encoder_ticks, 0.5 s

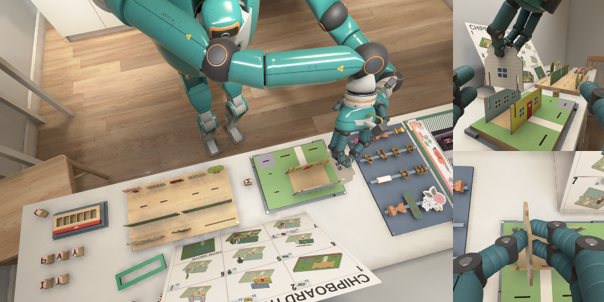R joints 91 -2 -49 44 25 -90 157, 636 77 984, 57 -22 -79, -24 -97 9, 0, tips 0 -7 145, 12 8 146, -12 7 146. L joints 38 34 -10 55 139 -79 -11, 552 200 949, 25 -95 18, -97 -26 -4, 105, tips 0 61 146, 12 -61 146, -12 -60 146. Torso joints 482. Base. Camera 651 -266 1524, -33 15 -93, 49 87 -3
3084,2026,1488,2547,2331,1025,3837,0,0,-7,145,12,8,146,-12,7,146,2476,2441,1939,2675,3631,1153,1923,105,0,61,146,12,-61,146,-12,-60,146,482,0,0,2048

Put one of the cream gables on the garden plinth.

3131,1955,1495,2390,2325,1075,3854,0,0,8,137,12,-4,141,-12,-5,141,2476,2441,1939,2675,3631,1153,1923,105,0,61,146,12,-61,146,-12,-61,146,482,0,0,2048
